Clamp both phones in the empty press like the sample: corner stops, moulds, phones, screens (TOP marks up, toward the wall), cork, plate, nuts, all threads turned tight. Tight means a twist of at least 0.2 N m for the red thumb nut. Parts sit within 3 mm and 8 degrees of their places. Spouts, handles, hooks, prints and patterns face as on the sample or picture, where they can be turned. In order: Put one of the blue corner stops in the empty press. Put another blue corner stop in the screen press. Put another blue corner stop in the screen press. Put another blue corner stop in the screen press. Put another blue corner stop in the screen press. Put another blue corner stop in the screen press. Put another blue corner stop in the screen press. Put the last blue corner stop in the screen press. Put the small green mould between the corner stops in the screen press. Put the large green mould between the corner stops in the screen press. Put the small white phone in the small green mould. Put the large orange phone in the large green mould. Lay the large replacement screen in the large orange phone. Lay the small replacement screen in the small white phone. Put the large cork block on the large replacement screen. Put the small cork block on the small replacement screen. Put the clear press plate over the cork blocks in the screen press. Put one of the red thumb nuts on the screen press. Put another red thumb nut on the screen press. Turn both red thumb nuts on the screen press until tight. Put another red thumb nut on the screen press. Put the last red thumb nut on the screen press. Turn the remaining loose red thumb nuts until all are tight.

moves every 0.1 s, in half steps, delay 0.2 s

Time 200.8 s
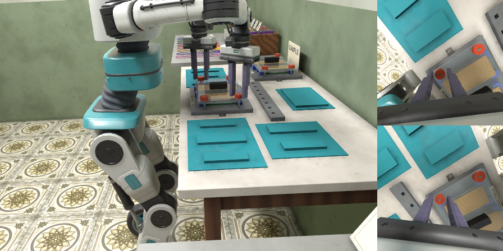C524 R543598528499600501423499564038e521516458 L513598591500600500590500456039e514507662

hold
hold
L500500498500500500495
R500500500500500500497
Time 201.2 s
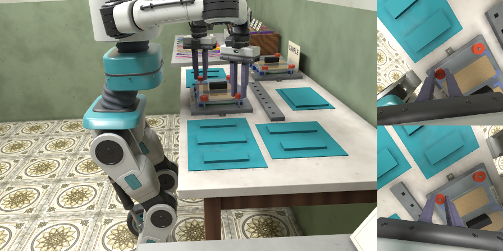C524 R544598528499600501423499564027e521516458 L513598591500600500589500455027e514507662

hold
R500500500500508500500e500490502 L500500500500506500500
R500500500500546500500 L500500500500546500500
R500500500500588500500 L500500500500588500500e500496498
R500500500500608500500 L500500500500606500500
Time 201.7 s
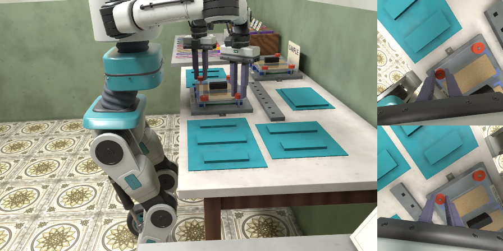C524 R544598528499600501433499574027e521515458 L513598591500600500582500443027e514507662

R500500500500610500500 L500500500500610500500
R500500500500610500500 L500500500500610500500e500498498
R500500500500610500500 L500500500500610500500
R500500500500610500500 L500500500500610500500
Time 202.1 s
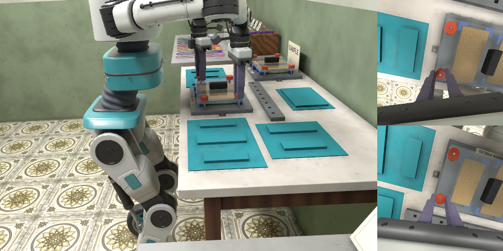C524 R544598528500600501508499600027e521514458 L513598591500600500515500401027e515507662

R500500500500612500500e500490504 L500500500500612500500e500500498
R500500500500612500500 L500500500500612500500
R500500500500610500500 L500500502500610500500
R500500500500610500500 L500500502500610500500e498496498
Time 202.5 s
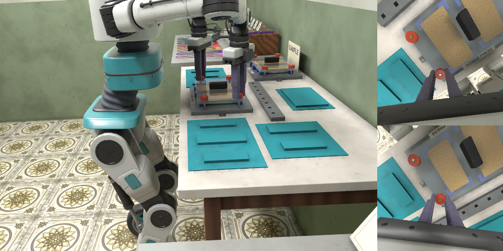C524 R544598528501600501579499561027e521513458 L513598591500600500437500423027e515507662

R500500500500610500500e501492506 L500500502502610500500
R500500500500610500500 L500500502502610500500
R500500500500612500500 L502500502500610500500
R500500500500612500500e501490506 L502500502500612500500
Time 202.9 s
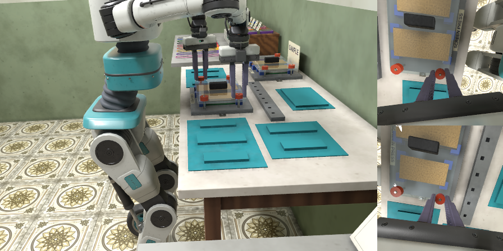C524 R544598528501600500598499483027e521511459 L513598591500600500400500494027e515506662

R500500500500610500500 L502500502500612500500
R500500500500610500500 L502500502500610500500e500498496
R500500500500610500500 L502502502500610500500
R500500500500610500500 L502502502500610498500
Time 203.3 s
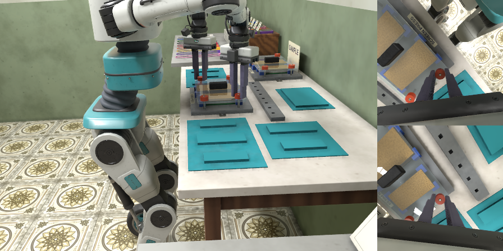C524 R544598528500600499544499410027e521510460 L513598591500600500436500577027e515507662

R500500500500612500500e500490504 L502502502500610498500e498498498
R500500500500612500500 L502502500500612498500
R500500500500610500500 L502502500500612500500
R498500500500610500500 L502502500500610500500e500496502
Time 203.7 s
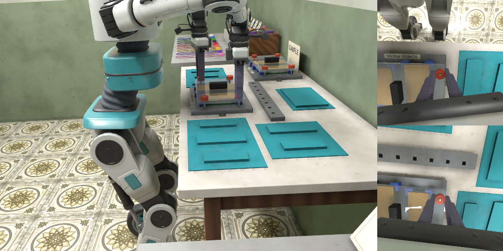C524 R544598528500600499463499407027e521508461 L513598591500600500515500599027e515507662

R498500500500610500500 L502502500500610500500
R498500500500610500500e499486506 L502502500500610500500
R498500500500604500500 L502502500500604500500
R498500500500566500500 L502502500500566500500
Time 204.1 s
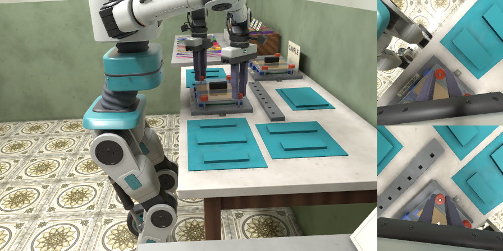C524 R544598528499600500411499455027e521506461 L513598591500600500576500565027e515507662

hold
hold
hold
R498500500500498500512 L502500498500500500511
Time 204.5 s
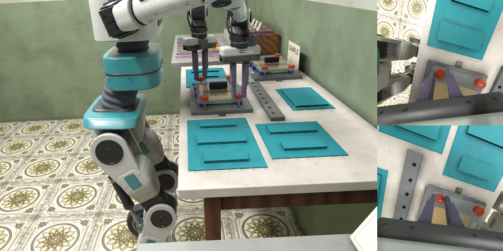C524 R544598528499600500402499483027e521506461 L513598591500600500592500539027e515507662

hold
hold
hold
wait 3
R500500500
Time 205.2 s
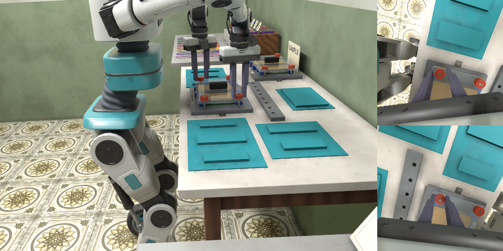C524 R544598528499600500402499483027e521505461 L513598591500600500592500539038e515507662

R502500500500500500500
hold
R500500500500476500500 L500500500500474500500
R500500500500430500500 L500500500500430500500e500498502
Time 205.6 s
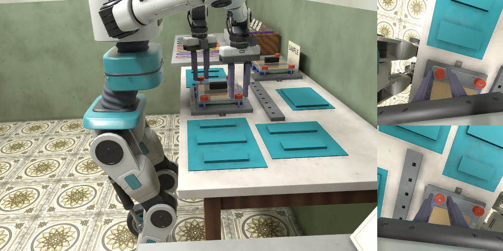C524 R544598528499600500402499482039e521506461 L513598591500600500592500540038e515507662

R500500500500400500500 L500500500500400500500
R500500500500390500500 L500500500500392498500e500496500
R500500500500390500500 L500502500500390500500
R500500500500390500500 L500500500500388500500
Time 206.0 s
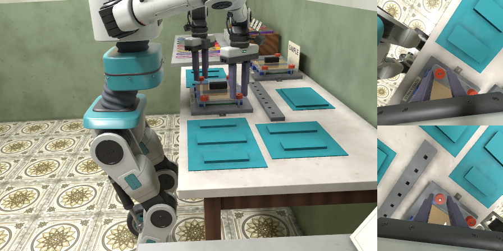C524 R544598528499600499425499434039e521508461 L513598591500600500558500582038e515507662

R500500500500390500500e500504498 L500500502500388500500e498498502
R500500500500388500500 L500500500500390500500
R500500500500388500500 L500500500500390500500
R500502500500390500500 L500500500500390500500e500498500
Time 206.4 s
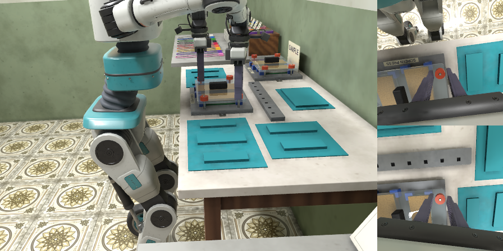C524 R544598528500600499498499400039e521509460 L513599591500600500478500598038e515507662

R502500500500390500500 L500500500500390500500
R500500500500390500500e498502496 L500500500500390500500
R500500500500390502500 L500500500500388500500
R500500500500390502500 L500500500500388498500e500498500
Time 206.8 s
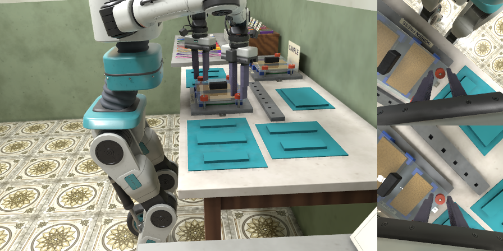C524 R544598528501600499573499432039e521511459 L513599591500600500413499550038e515507662

R500500500500390500500 L500500500500390498500
R500500500500390500500 L500500500500390500500e500500498
R500500500500388500500 L500500500500390500500
R500500500500388500500 L500500500500390500500e500500500
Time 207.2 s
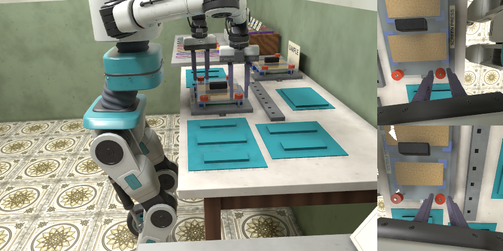C524 R544598528501600500600499508039e521512459 L513599591500600500405500469038e515507662

R500500500500390502500 L500500500500390500500
R500500500500390502500e500502500 L500500500500388498500e500498500
R500500500500390500500 L500500500500388498500
R500500500500390500500 L500500500500390500500e498494502
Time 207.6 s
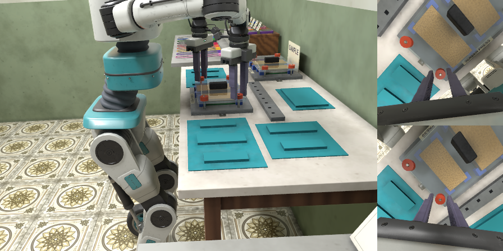C524 R544598528500600501561499579039e521514458 L513599591499600500459500409038e515507662

R500500500500390500500 L500500500500390500500
R500500500500388500500e500500500 L500500500500390500500
R500500500500388500500 L500500500500390500500
R500500500500390500500 L500500500500390500500
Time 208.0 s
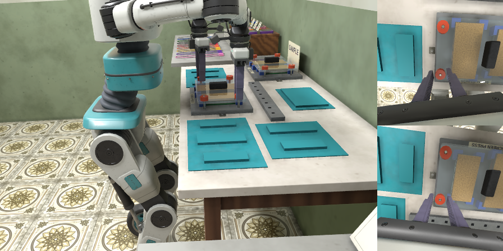C524 R544598528500600501473499596039e521515458 L513598591500600500549500413038e515507662

R500500500500416500500 L500500500500414500500e500498498
R500500500500458500500 L500500500500458500500
hold
hold
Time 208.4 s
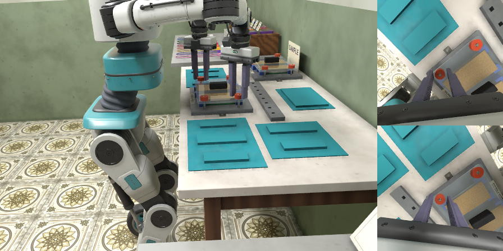C524 R544598528499600501424499565039e521515458 L513598591500600500589500454038e514507662

R500500500500502500486 L500500500500500500486
hold
hold
hold
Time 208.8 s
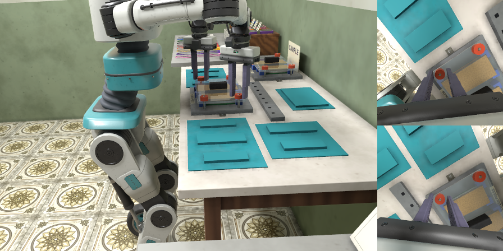C524 R543598528499600501423499564039e521515458 L513598591500600500590500456038e514507662

hold
R500500500500500500496
R500500500500524500500 L500500498500526500500
R500500500500568500500 L500500498500570500496
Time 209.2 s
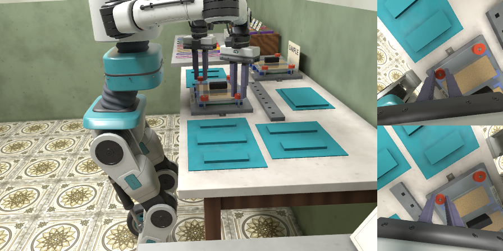C524 R544598528499600501423499564027e521515458 L513598591500600500590500456027e514507662

R500500500500600500500e500492502 L500502500500600500500e500498500
R500500502500610500500 L500502500500610500500
R500500500500610500500 L500502500500610500500
R500500500500610500500 L500502500500610500500e500498502
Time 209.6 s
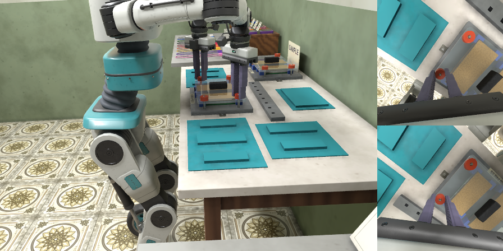C524 R544598528500600501478499597027e521514458 L513599591500600500544500410027e515507662

R500500500500610500500 L500502500500610500500
R500500500500610500500e500490502 L500502500500610500500
R500500500500610500500 L500502500500612500500
R500500500500612500500 L500502500500612500500
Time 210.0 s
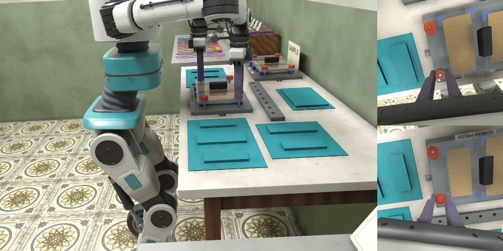C524 R544598528500600501548499588027e521513458 L513599591500600500474500403027e515507662

R500500500500612500500 L500502502500610500500e498496500
R500500500500610500500 L500502502500610500500
R500500500500610500500e501490506 L500502502500610500500
R500500500500610500500 L500502502500610500500
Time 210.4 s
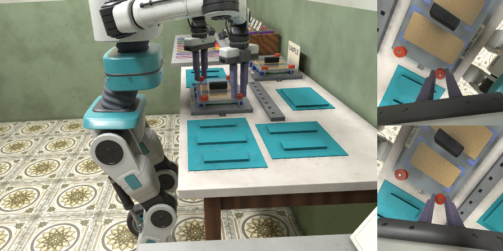C524 R544598528501600500599499514027e521513459 L513599591500600500407500464027e515507662

R500500500500610500500 L502502502500612500500
R500500500500612500500 L502502502502612500500e502500498
R500500500500612500500 L502502502502610500500
R500500500500610500500e501488506 L502502502500610500500e498496498
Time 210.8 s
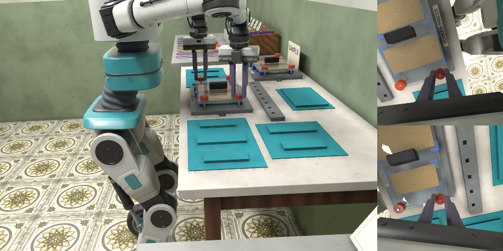C524 R544598528501600500577499436027e521511459 L513599591500600500411500545027e515507662

R498500500500610500500 L502502502500610500500
R498500500500610500500 L502502502502610500500
R498500500500610500500 L502502500500610500500
R498500500500612500500e501490506 L502502500500610500500e500498498
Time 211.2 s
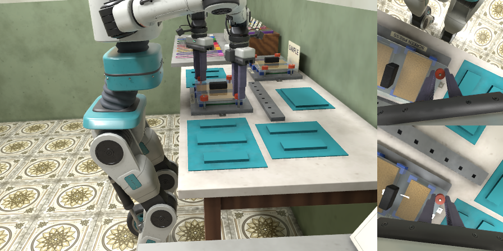C524 R544599528500600500515500401027e521509460 L513599591500600500463500593027e515507662

R498500500500612500500 L502502500500610500500
R498500500500610500500 L502502500500612498500
R498502500500610500500 L502502500500612498500e500498498
R498502500500610500500 L502502500500610500500
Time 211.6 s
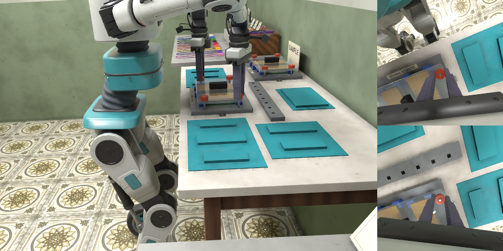C524 R544599528500600499436500423027e521508461 L513599591500600500544500590027e515507662

R498502500500586500500e499488506 L502502500500586500500
R498500500500542500500 L502502500500544500500
L502502500500516498500
R498500500500504500500
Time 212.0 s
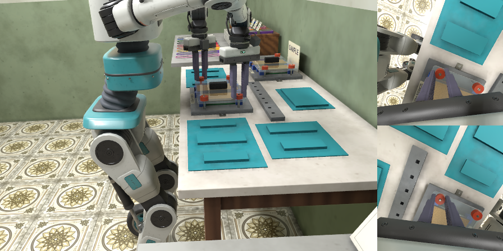C524 R544599528500600500402500480027e521506461 L513599591500600500590500544027e515507662

hold
hold
R498500500500502500512 L502502500500504498512
hold
hold
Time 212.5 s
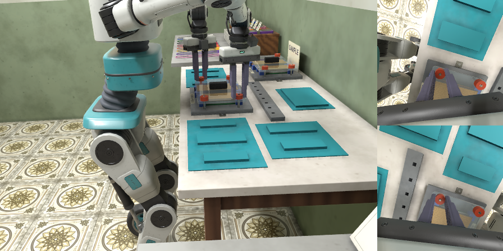C524 R544599528500600500402500481027e521506461 L513599591500600500591500542027e515507662

hold
R500500500
L500500500500502500500
R502492500 L500490500
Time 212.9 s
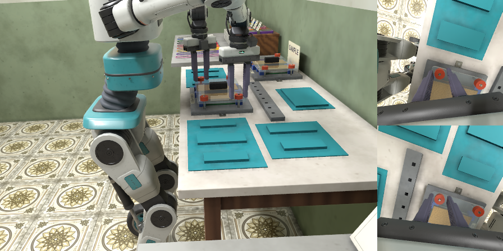C524 R543599528500600500402500482039e521506461 L513599591500600500592500540039e515507662

R500474500 L500472500
R496462500500492500500 L504462500500490500503
R486462500500476500500 L512462499500476500500
R472472501498450500500 L528474499500450500500e494482501
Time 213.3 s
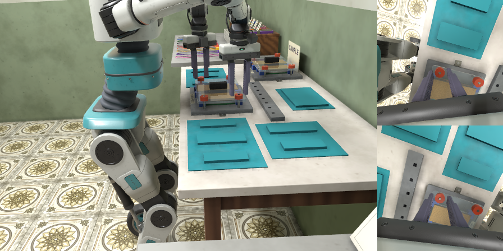C524 R543593528500600500403500478039e520504460 L514593591500600500589500545039e513504663

R458486501500422500500 L544488501500420500500e499488494
R446498499500402502500 L554498501500402500500e503494492
R442502497500394502500 L559500499500396500500e505494493
R442502499500394500500 L560500501500394500500e507496489
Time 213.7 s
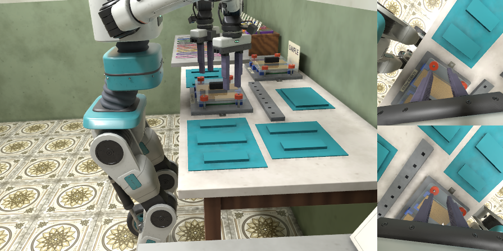C524 R533590528500600499433499425039e518502458 L524591591500600500547500588042e513502662

R441502501500394500500 L558500501500392500500e507494489
R443500501500394500500 L558502501500394500500e510496487
R444500499500394502500 L558500501500394498500e510496485
R450504498500406502500 L548504500500410498500e510498485
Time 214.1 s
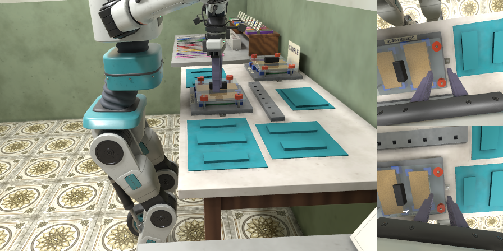C524 R522590528501600500498500400039e517503456 L535591591500600500479500598042e515501659

R462510499500430502500 L536510500500436498500e507500491
R478510501500460502500 L520510500500464500500
R490506501500484500500 L508506499500486500500
R498502500
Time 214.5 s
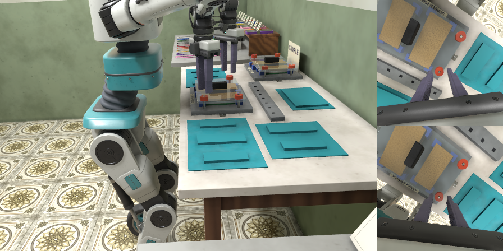C524 R513592528500600499549499413039e518505456 L543592591500600500434499575042e516501657

L500500500
hold
R500504500502500502500 L500504500498500498500
R500510500502502502500 L500510500
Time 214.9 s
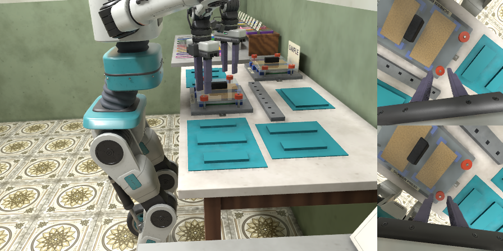C524 R513592528500600500551499414039e518505456 L544592591500600500433500574042e517501656

R500518500500502502500 L500518500
R500526500 L500524500
R500526500 L500524500
R500520500 L500520498
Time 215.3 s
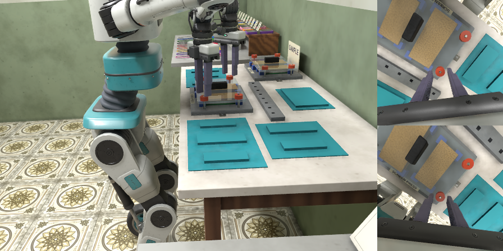C524 R513596528499600500550500413039e519507456 L543596591501600500433501574042e517503657

R500512500 L500514500
R500506500
hold
hold
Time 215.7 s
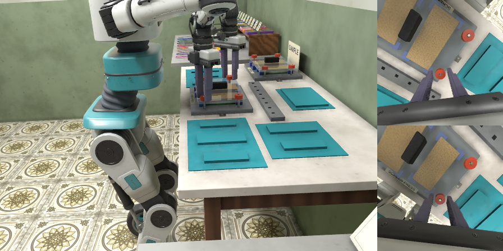C524 R513599528499600500550500413039e519509457 L544599591501600500433501574042e518504656

hold
R500500500500500500486 L500500500500500500483
hold
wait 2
R500500500500500500495
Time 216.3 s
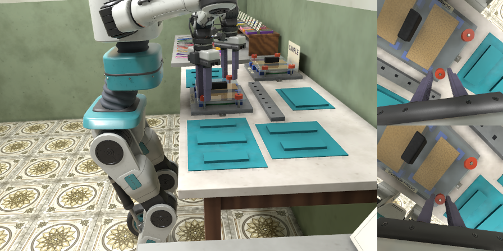C524 R513599528499600500550500413028e519509457 L544599591501600500433501574028e518504656

hold
R500500500500520500500 L500500498500518500495
R500500500500552500500 L500500498500552500500
R500500500500576500500e498496498 L500500498500576500500e500504502
R500500500500586500500 L500500498500586500500
